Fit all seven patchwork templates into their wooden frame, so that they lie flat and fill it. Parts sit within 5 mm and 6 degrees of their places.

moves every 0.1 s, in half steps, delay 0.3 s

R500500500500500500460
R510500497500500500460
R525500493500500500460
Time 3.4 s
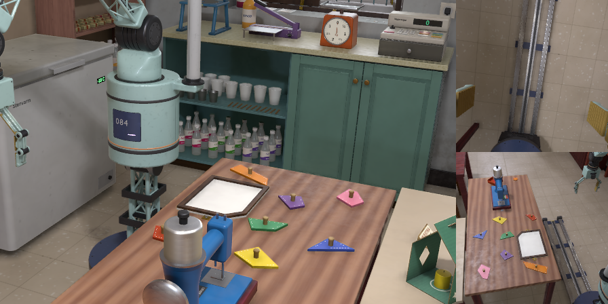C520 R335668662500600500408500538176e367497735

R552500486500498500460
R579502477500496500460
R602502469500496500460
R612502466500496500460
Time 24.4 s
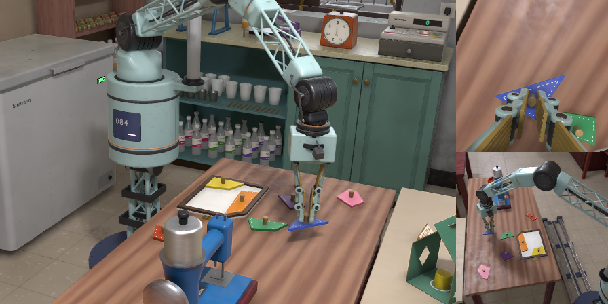C520 R558688634501600498400501503014e500545720

R399500559504440504500
R399498559504440504500
R399500557504440504500
R399500557504440504500
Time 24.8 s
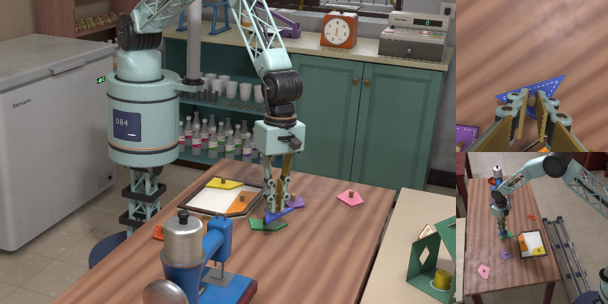C520 R538687646502600498408501461014e490526724

R399502559504440504500
R399500559504440504500
R399500557504440504500
R401502557504440504500
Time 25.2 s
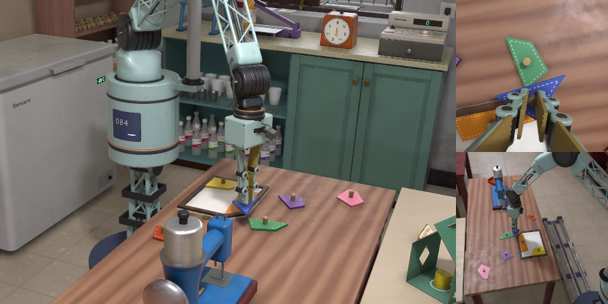C520 R515687660502600498437500423014e479513728

R403506555504440504500
R414518549504448504500
R431532539504460504500
R455538525504474504500
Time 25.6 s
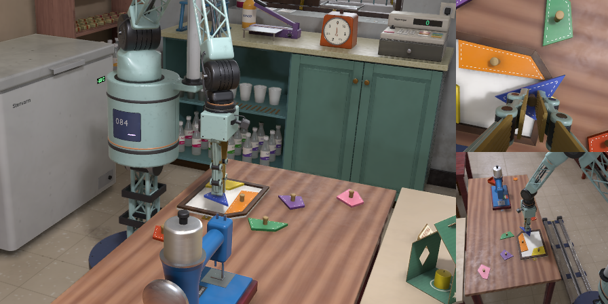C520 R494687673501600498475499403014e469503731

R479534512502486502500
R494520503
hold
hold
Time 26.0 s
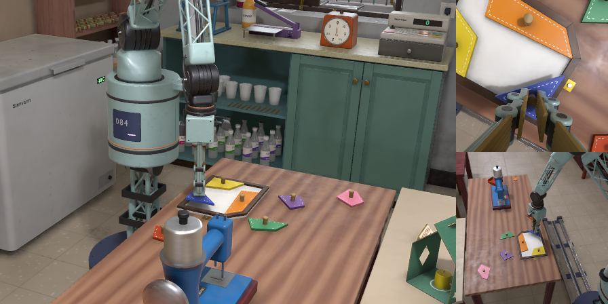C520 R482693680501600500501500400014e462502729

hold
hold
R500504498
R502508498
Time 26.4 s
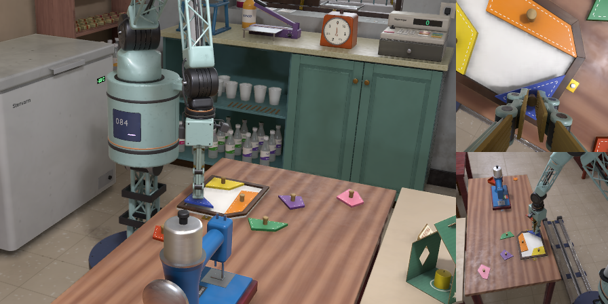C520 R481695680500600500502500400014e462504728

R502514498
R500514500
R498514500
R498510500
R498506498
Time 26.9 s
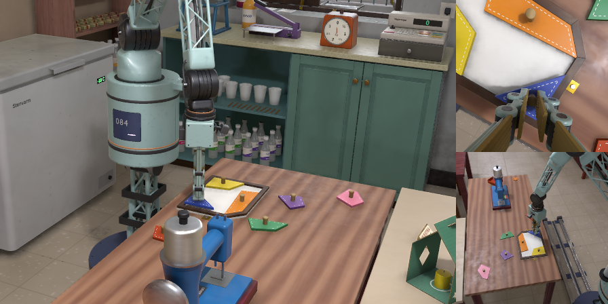C520 R482696680500600500502500400014e463505727

R496502498
R496502498
hold
hold
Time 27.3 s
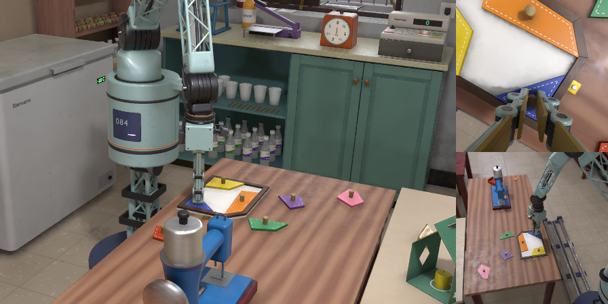C520 R481698680500600500502500400014e463506726

R500500500500500500522
hold
R500498500
R500494498
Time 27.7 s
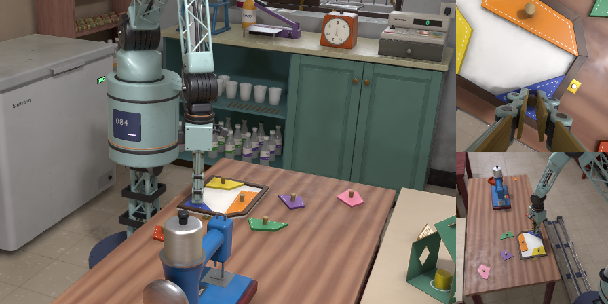C520 R481698680500600499502499400014e463506726

R500484496
R497470492
R487458472502498500500
R476454449502496500500
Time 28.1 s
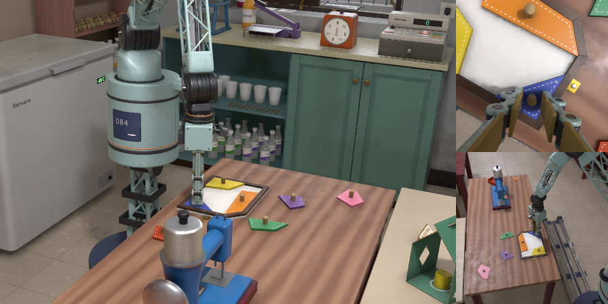C520 R481698679500600500502500400036e463506726

R465470422502494500500
R458488407500494500500
R453502396500492500500
R452504394498492500500
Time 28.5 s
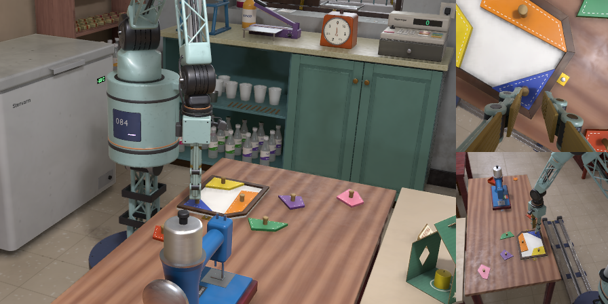C520 R479690674500600500503500400036e459502728

R453504396496492502500
R455508398496494502500
R460514411496494502500
R466518428
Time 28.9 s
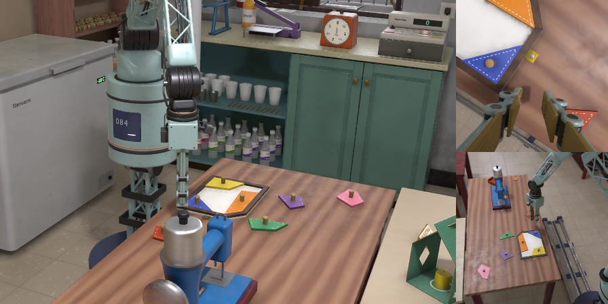C520 R469689654501600502508502400036e450509720

R479518453496496502500
R489516473
R495512489
hold
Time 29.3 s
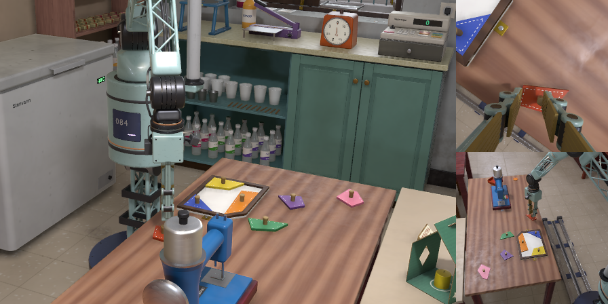C520 R461691636500600502512502401036e444518712

hold
R502500500498500500500
hold
R500502500
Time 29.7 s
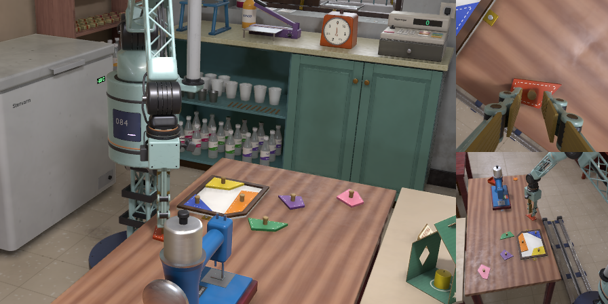C520 R459693633500600501513501401036e443521710

R500512500
R502522500
R502530500
R500530500500500500464
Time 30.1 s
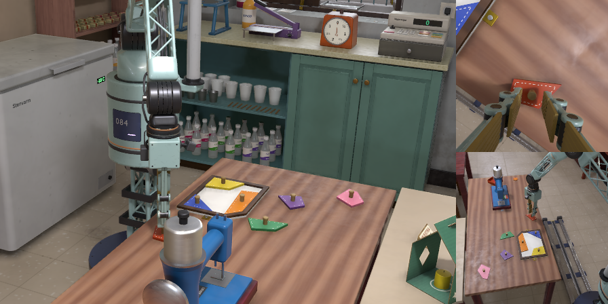C520 R459693633500600500513500401036e443521710

R500522500
R500510500
R500502500
hold
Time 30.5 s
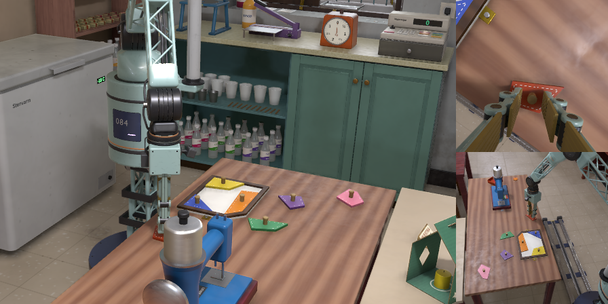C520 R459699633500600500513500401036e444524708

hold
hold
hold
R502486502500502500500
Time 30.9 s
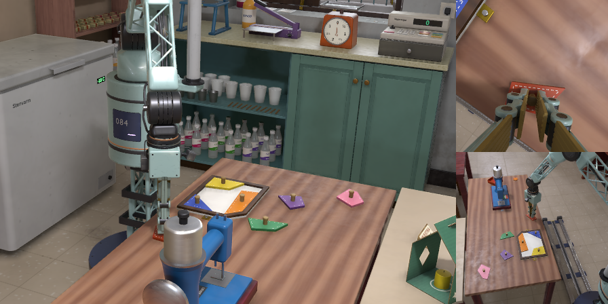C520 R459700633500600500513500401014e444525707

R505468507500506500500
R521444527500518500500
R537436548500532500500
R554450573502548500500
R565474586502558500500
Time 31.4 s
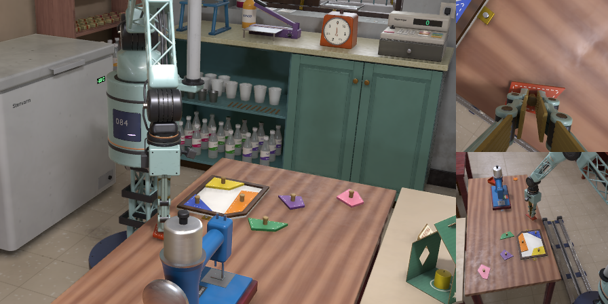C520 R460697633500600500512500401014e444523709

R572496593504564500500
R574498595504566500500
R572500595504566498500
R572500593504566498500
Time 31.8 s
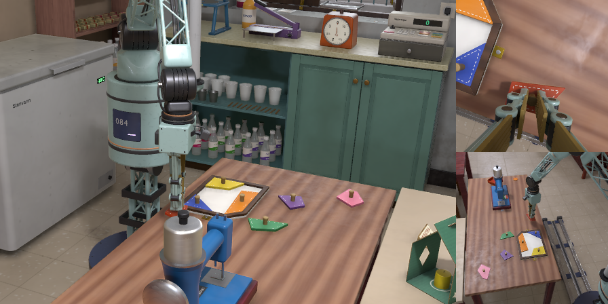C520 R470687646500600498481498402014e450510719

R572502595504566498500
R572500595504566498500
R572500595504564498500
R572500595504564498500
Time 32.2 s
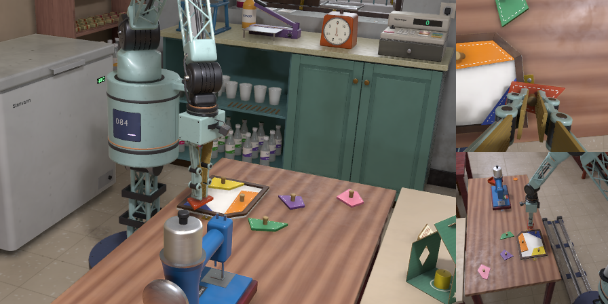C520 R485687665499600498438498422014e462504727

R574502595504566498500
R574502595502566498500
R572502593502566498500
R571508588502562498500
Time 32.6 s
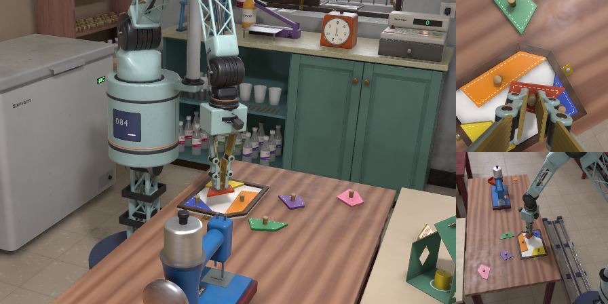C520 R500687684499600499409499458014e473500737

R558522575504552496500
R544536557504540496500
R524538533504524496500
R513530513502510498500
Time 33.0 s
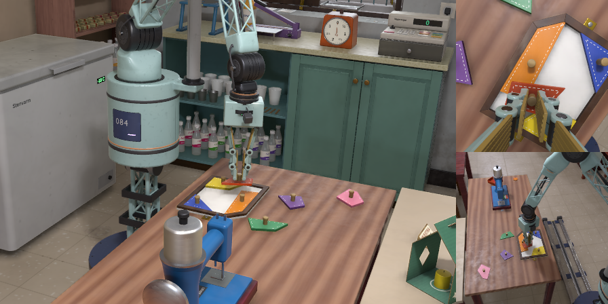C520 R513687701499600498400499498014e486497747

R504516502
hold
hold
hold
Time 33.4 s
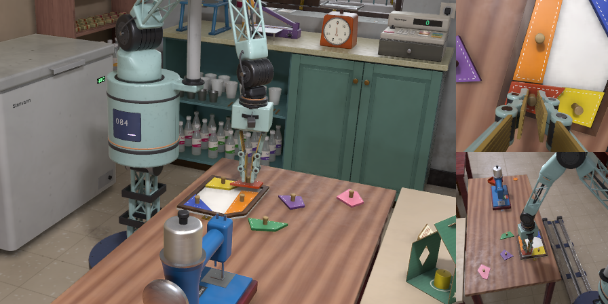C520 R521694711500600500403500523014e493501748

R500504500
R500508502
R500512502
R500514500
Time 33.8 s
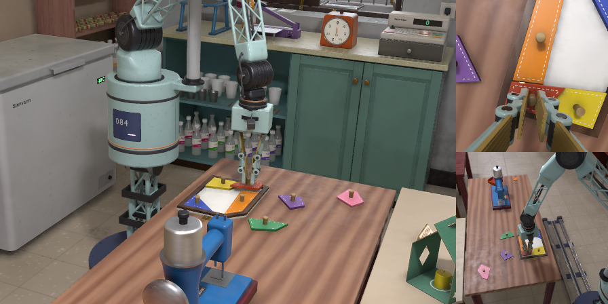C520 R521695711500600500403500523014e493502747

R500514500
R502510502
R502506502
hold
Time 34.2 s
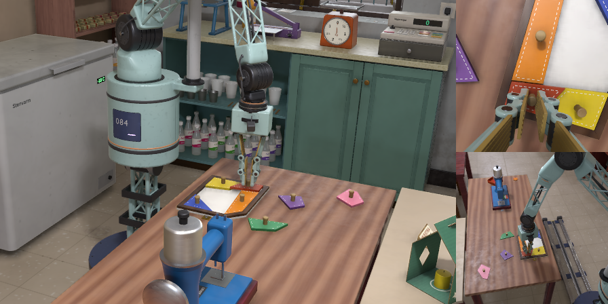C520 R521697711500600500403500523014e494503746

hold
R500500500500500500522
hold
R500498500
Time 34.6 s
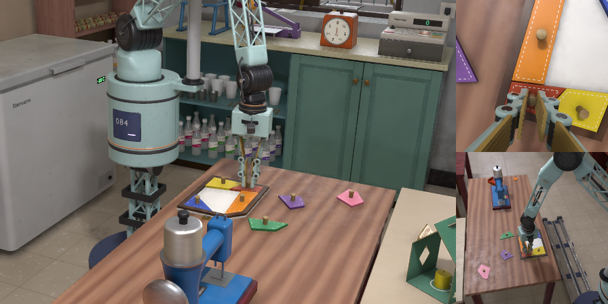C520 R522698711500600500403500523014e494504746

R500494500
R502484500
R508472501500496500500
R528458499500482500500
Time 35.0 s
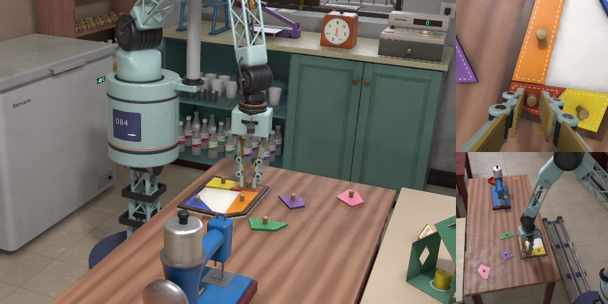C520 R522698711500600500403500523034e494504746

R551454496500468500500
R577468493502452502500
R596488491502438502500
R610500490500430500500
